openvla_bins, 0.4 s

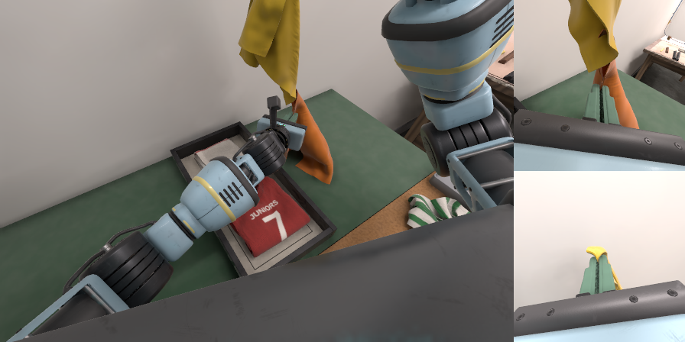R 54 -361 335, -54 -59 60, 84 -42 34, 2. L 97 -147 641, 39 -55 74, 91 32 -25, 2. Base. Head -15 52. Camera 1398, 0 -61 -79

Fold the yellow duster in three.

127 123 122 128 128 128 1 128 128 128 128 128 128 2 128 128 128 128 128
